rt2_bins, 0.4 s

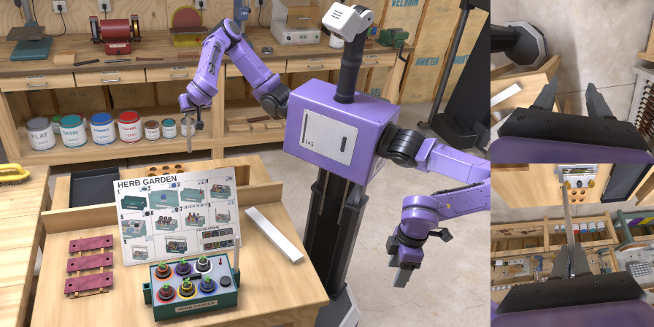R 358 -410 466, -33 -62 -71, 88 -47 0, 13. L 427 385 314, 0 0 -100, 85 53 0, 54. Base. Camera 1243 473 1152, -66 -47 -59, -61 79 4

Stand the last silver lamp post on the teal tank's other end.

0 139 145 124 128 129 80 239 128 128 128 128 128 128 107 127 128 128
